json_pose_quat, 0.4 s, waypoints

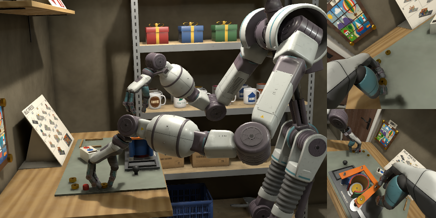R 639 -189 218, 0 0 -100, 90 43 0, 34, tips 21 30 153, 34 85 155, 9 85 154. L 787 232 32, 0 1 -100, -100 -1 0, 22, tips 22 -36 153, 34 -80 154, 9 -76 154. Base. Camera 656 1652 623, -7 -97 -22, -100 8 -3
{"right": {"position": [0.639, -0.189, 0.218], "rotation": [0.000, 0.533, 0.846, 0.001], "gripper": 0.034, "thumb": [0.021, 0.030, 0.153], "index": [0.034, 0.085, 0.155], "middle": [0.009, 0.085, 0.154]}, "left": {"position": [0.787, 0.232, 0.032], "rotation": [0.003, -0.710, 0.704, 0.004], "gripper": 0.022, "thumb": [0.022, -0.036, 0.153], "index": [0.034, -0.080, 0.154], "middle": [0.009, -0.076, 0.154]}, "base": [0.000, 0.000, 0.000]}

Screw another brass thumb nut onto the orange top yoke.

{"right": {"position": [0.639, -0.189, 0.219]}, "left": {"position": [0.757, 0.190, 0.123], "rotation": [0.004, -0.653, 0.758, 0.003], "gripper": 0.007, "thumb": [0.022, -0.041, 0.152], "index": [0.033, -0.077, 0.154], "middle": [0.009, -0.074, 0.154]}}
